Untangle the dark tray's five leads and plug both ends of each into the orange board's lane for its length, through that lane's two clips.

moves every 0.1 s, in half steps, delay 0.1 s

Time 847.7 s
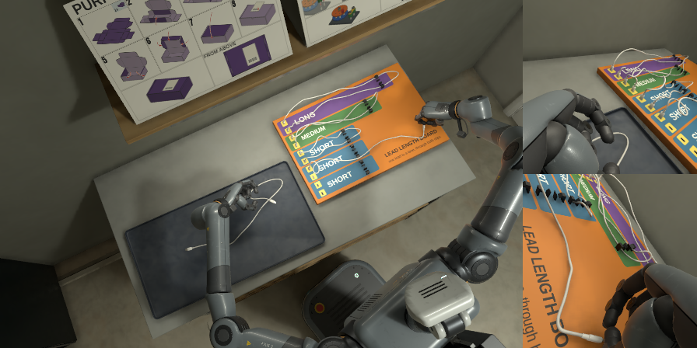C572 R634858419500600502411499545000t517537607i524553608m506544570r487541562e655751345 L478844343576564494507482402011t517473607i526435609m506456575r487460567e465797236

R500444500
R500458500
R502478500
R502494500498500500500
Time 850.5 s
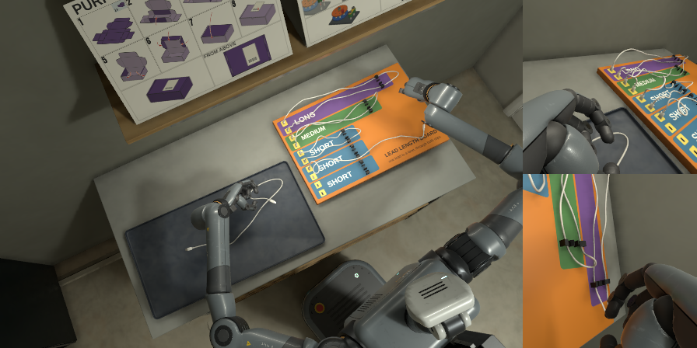C572 R622835436537587533418514555008t518529608i525564609m506544575r487540566e676778337 L478844343576564494508482402011t517473607i526435609m506456575r487460567e465797236

R531500483479504518500e500588482
R533508475477500517500e492586484
R529512472479496518500e485580484
R526520469479496518500e483572484
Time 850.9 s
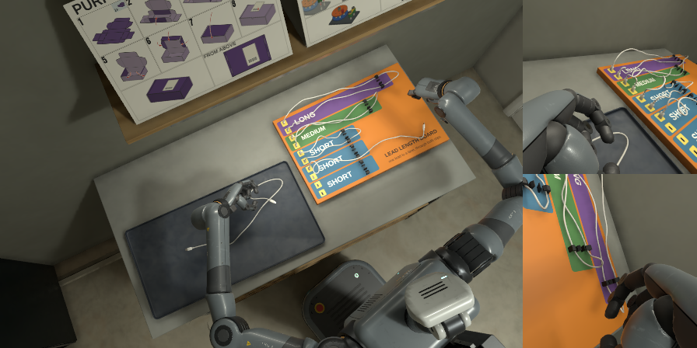C572 R628836431524595518416511554008t518529608i525564609m506544575r487540566e676799333 L478844343576564494508482402011t517473607i526435609m506456575r487460567e465797236

R522522468481494518500e481562485
R518522467483492519500e481554485
R516520469486492517500e480546487
R513520472489492514500e482538490
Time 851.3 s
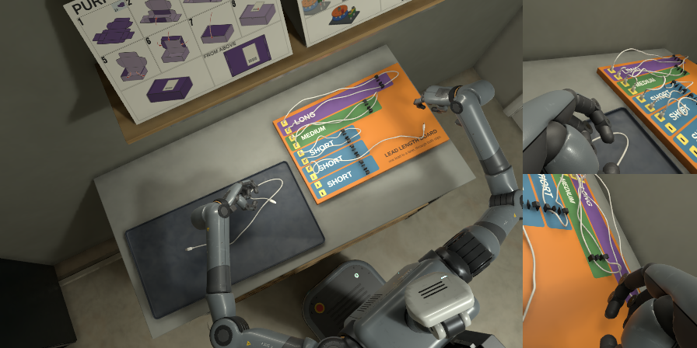C572 R632841423509599506412505548008t518529608i525564609m506544575r487540566e672813329 L478844343576564494508482402011t517473607i526435609m506456575r487460567e465797236

R509516478489494510500e485528492
R504512484492496508500e489518495
R502506490497498505500e493512496
hold
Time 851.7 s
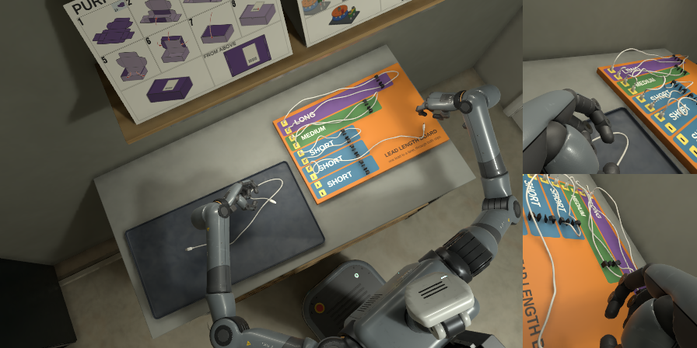C572 R633844419500600500410500544008t518529608i525564609m506544575r487540566e669820327 L478844343576564494507482402011t517473607i526435609m506456575r487460567e465797236

R500500498
hold
hold
R502522500
R504544499498500501500
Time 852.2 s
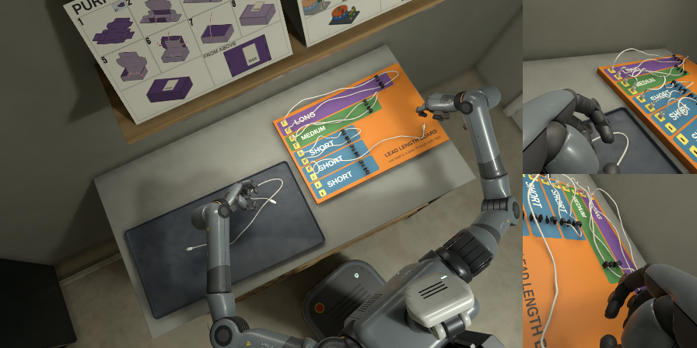C572 R633844418500600500410500544008t518529608i525564609m506544575r487540566e669821326 L478844343576564494508482402011t517473607i526435609m506456575r487460567e465797236

R505556497
R502556499
R502550499
R503540497
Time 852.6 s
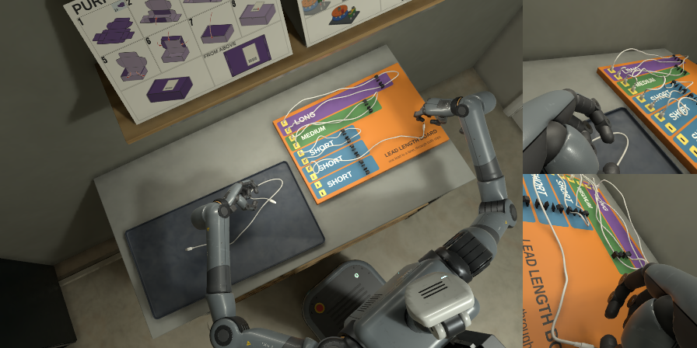C572 R634856418499600499410500544008t518529608i525564609m506544575r487540566e667824324 L478844343576564494508482402011t517473607i526435609m506456575r487460567e465797236

R502522499
hold
hold
hold
R500510500
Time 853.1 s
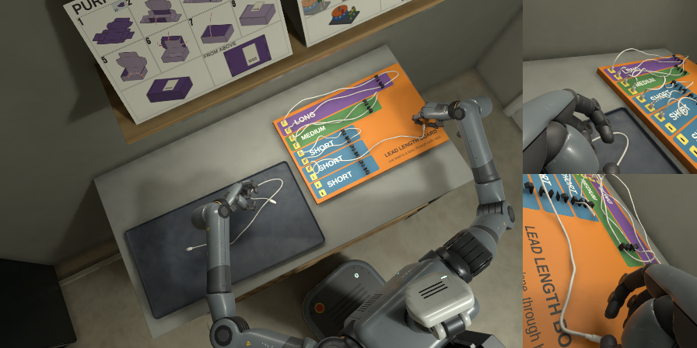C572 R634861418500600499410500544008t518529608i525564609m506544575r487540566e667825323 L478844343576564494508482402011t517473607i526435609m506456575r487460567e465797236

R500520502
R500524502
R500522502
R498520500
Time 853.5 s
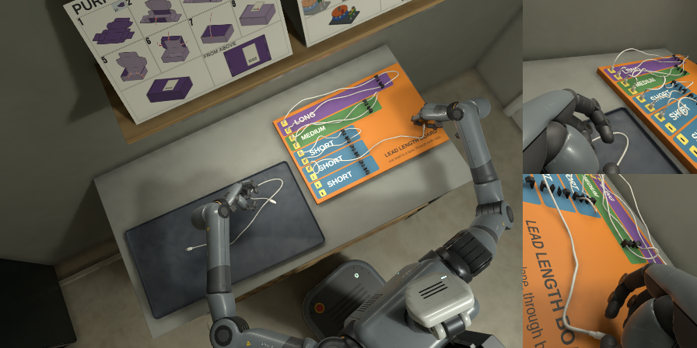C572 R634864418500600499410500544008t518529608i525564609m506544575r487540566e666826323 L478844343576564494508482402011t517473607i526435609m506456575r487460567e465797236

R500516500
hold
R500502500
hold
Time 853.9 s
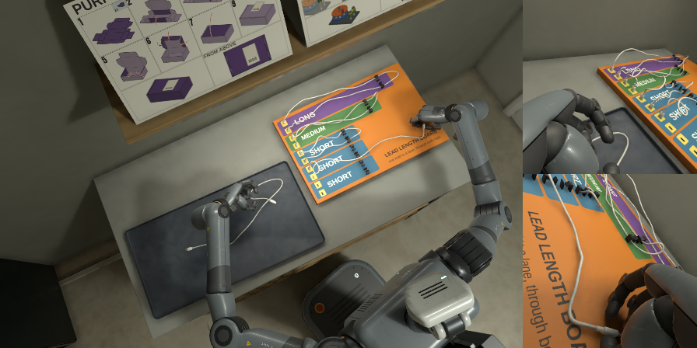C572 R634868418500600499410500544008t518529608i525564609m506544575r487540566e665827323 L478844343576564494508482402011t517473607i526435609m506456575r487460567e465797236

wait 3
R500502500t500504500i500497500
Rt500506500i500495500
Ri500495500
Ri500494500
Ri500495500
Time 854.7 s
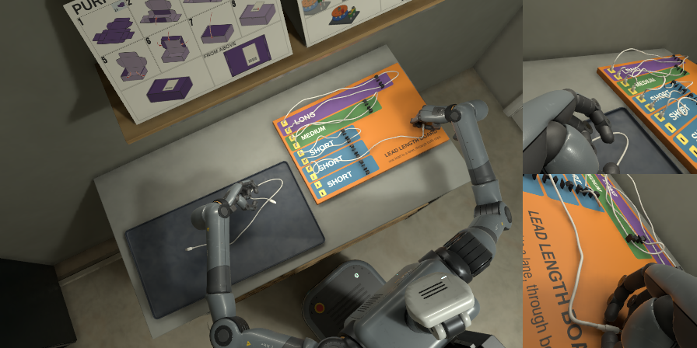C572 R634868418500600499410500544001t518534608i525559609m506544575r487540566e665827323 L478844343576564494508482402011t517473607i526435609m506456575r487460567e465797236

Rt500502500i500494500
Rt500503500i500494500
Rt500499499i500499499
Rt501505497i500495496m500500499r500500499
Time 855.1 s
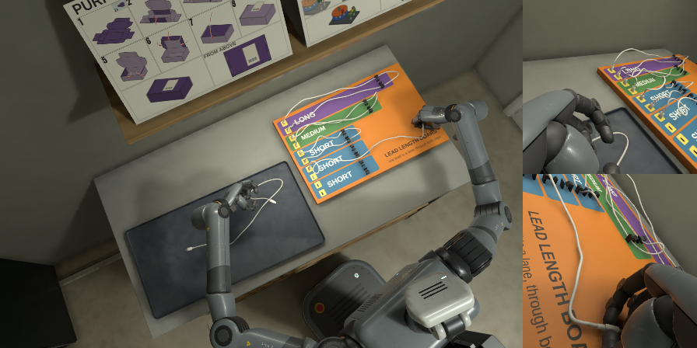C572 R634868418500600499410500544000t518535608i525554610m506544575r487540566e665827323 L478844343576564494508482402011t517473607i526435609m506456575r487460567e465797236

Rt501511493i499490492m500500497r500500497
Rt502515492i499487491
Rt502513493m500500497r500500497
Rt503513494i499487491m500500497r500500497
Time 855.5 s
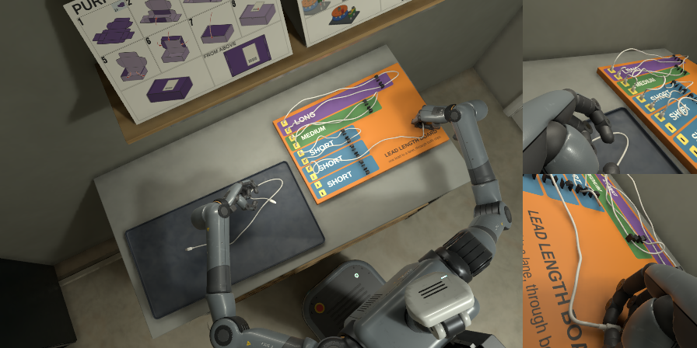C572 R634868418500600499410500544000t517537606i524553608m506544573r487540564e665827323 L478844343576564494508482402011t517473607i526435609m506456575r487460567e465797236

R500500500i499487492m500500497r500500497
R500502500t504512495m500500497r500500497
Rm500500497r500500497
hold
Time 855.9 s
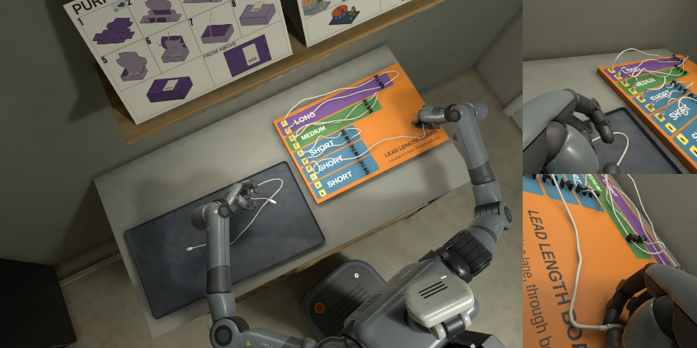C572 R634868418500600499410500544000t516538606i524552608m506544569r487540561e665827323 L478844343576564494508482402011t517473607i526435609m506456575r487460567e465797236

R500502500m500500497r500501498
hold
Rm500500497r500501499
hold
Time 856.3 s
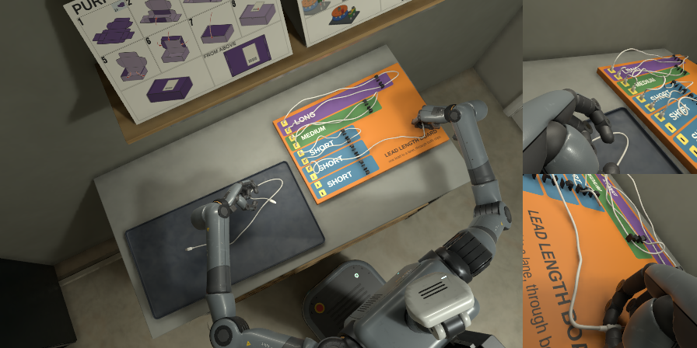C572 R634868418500600499410500544000t516538606i524552608m506544565r487541558e665827323 L478844343576564494508482402011t517473607i526435609m506456575r487460567e465797236

Rm500501498r500501499
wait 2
R498476500
R499450498
R497436497
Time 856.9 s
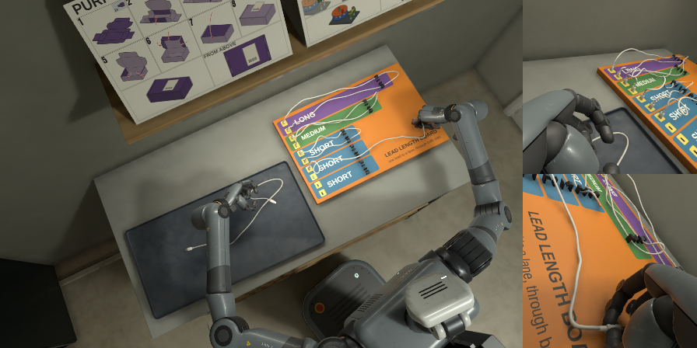C572 R634867418500600499410500544000t516538606i524552608m506545563r487542557e666827323 L478844343576564494508482402011t517473607i526435609m506456575r487460567e465797236

R495434497
R491434494499492498500
R487438493497484493500
R483438492499472487500
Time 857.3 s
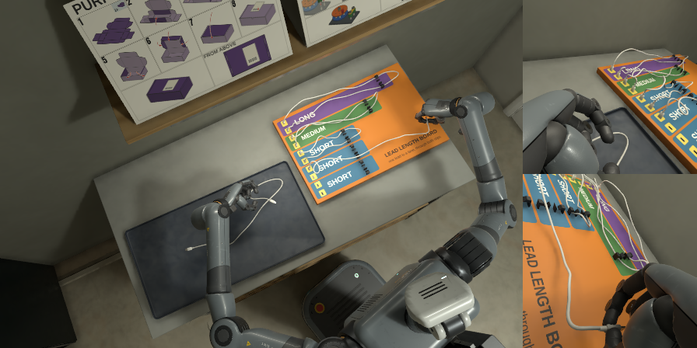C572 R633852417501600499409501542000t516538606i524552608m506545563r487542557e668823325 L478844343576564494507482402011t517473607i526435609m506456575r487460567e465797236

R480436489498464483500
R477434486498460481500
R475434486498458481500
R475434486496458481500e496442542
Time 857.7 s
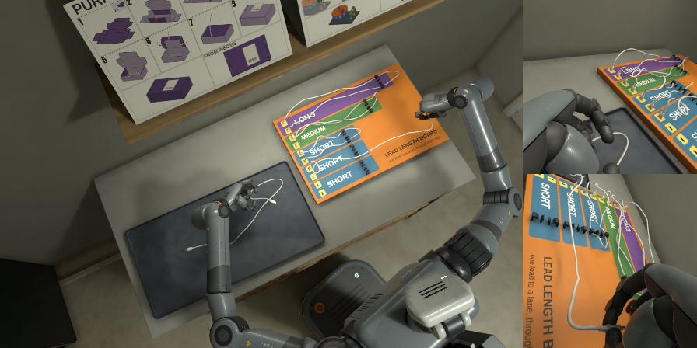C572 R629838415512599500402512518000t516538606i524552608m506545563r487542557e668814333 L478844343576564494508482402011t517473607i526435609m506456575r487460567e465797236

R475434486496460481500e503426538
R475438484498460481500e509412531
R474440481500460482500e506410526
R474444481506460483500e507414516
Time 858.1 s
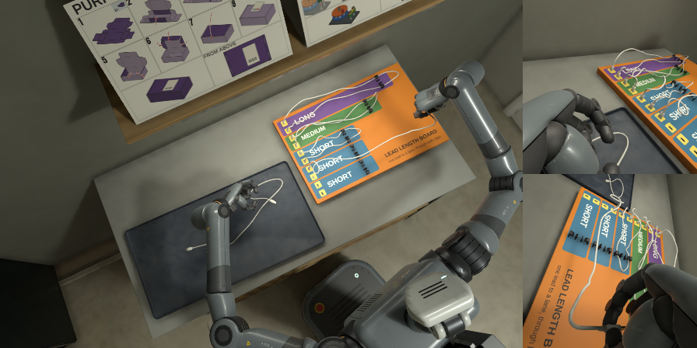C572 R624826412525597504404525491000t516538606i524552608m506545563r487542557e669799341 L478844343576564494508482402011t517473607i526435609m506456575r487460567e465797236

R474450481510460486500e506418508
R476454482511460486500e505430503
R476454482513460487500t505512494i499487490r500501499e500438500
R474456479513460487500e498448500
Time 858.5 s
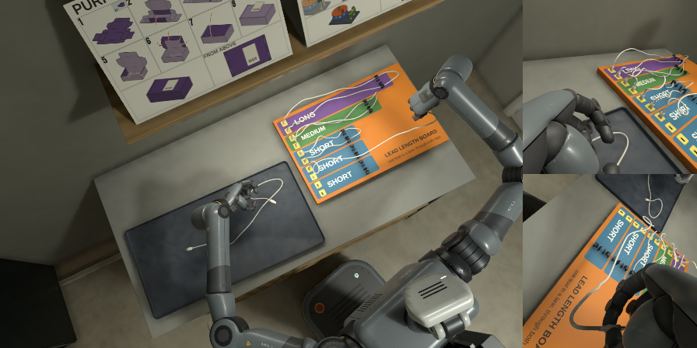C572 R618812409535591521417540462000t516538606i524552608m506545563r487542557e670781343 L478844343576564494507482402011t517473607i526435609m506456575r487460567e465797236

R472456479513460487500e493458503
R472454481514460485500e495448497
R474456481514460485500e493448496
R474456479513460487500e492462498
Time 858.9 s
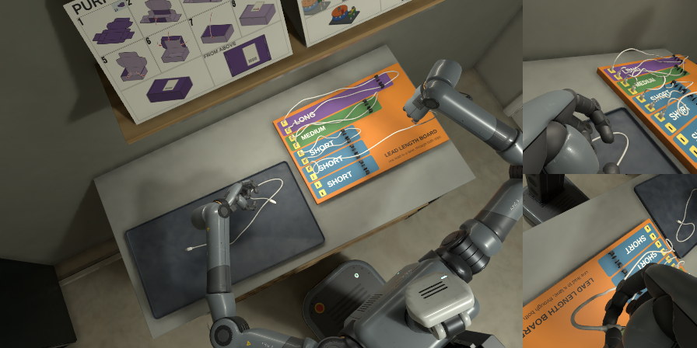C572 R612802405535584541437554444000t516538606i524552608m506545563r486543556e669769343 L478844343576564494508482402011t517473607i526435609m506456575r487460567e465797236

R474456479513462487500
R474456481513460487500
R476458482513460487500e491482502
R477464482511460490500e498468491
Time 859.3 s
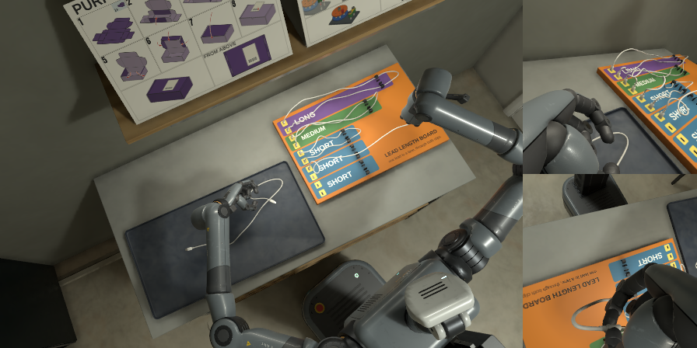C572 R606792402528575560462566435000t516538606i524552608m506545563r486543556e667763343 L478844343576564494508482402011t517473607i526435609m506456575r487460567e465797236

R483466484508458494500e505456479
R487472487505456497500e507418452
R488476489504456501500e503400435
R488476489503456503500
